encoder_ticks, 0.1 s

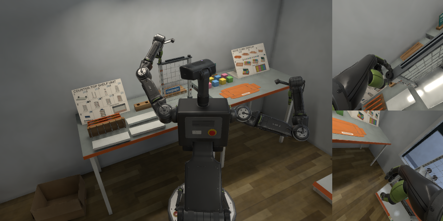R joints 143 113 -97 115 67 -99 21, 290 -582 1006, 7 -5 -100, 86 -50 8, 42, tips 15 18 124, 24 75 125, 6 75 125, -10 40 66, -21 39 59. L joints 122 33 -84 55 72 -98 41, 596 313 1193, 0 0 -100, -91 -42 0, 3, tips 4 -34 124, 27 -61 126, 6 -44 69, -10 -42 61, -21 -41 56. Torso joints 311. Base. Camera -1066 41 1798, 84 13 -53, 11 -99 -7
3671,3339,947,3351,2816,923,2291,42,15,18,124,24,75,125,6,75,125,-10,40,66,-21,39,59,3441,2425,1091,2679,2868,930,2515,3,4,-34,124,27,-61,126,6,-44,69,-10,-42,61,-21,-41,56,311,0,0,2048

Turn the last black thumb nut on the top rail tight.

3671,3339,947,3352,2816,923,2291,42,15,18,124,24,75,125,6,76,125,-10,40,66,-21,40,59,3441,2427,1091,2680,2868,930,2514,0,0,-35,124,30,-60,126,6,-44,70,-10,-42,61,-21,-41,56,311,0,0,2048
